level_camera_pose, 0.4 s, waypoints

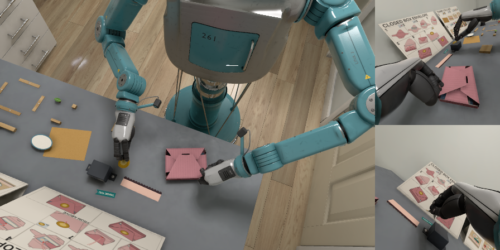R -151 812 243, -7 79 -61, -18 -61 -77, 0, tips 15 44 124, 24 49 125, 5 48 123. L 92 850 211, -33 90 28, 79 10 60, 0, tips 21 -44 80, 18 -47 124, 6 -43 75. Base. Camera 1733, 5 92 40, 100 -5 0
R462703311493579439482439423000t500500500i500500500m500500500 L523712303467590528579510560000t500500500i500500500m500500500 B500500500

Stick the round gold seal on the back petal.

R492705310515572432495432427000t501510496i498495498m500499500 Lt501500500i500499501m500499501
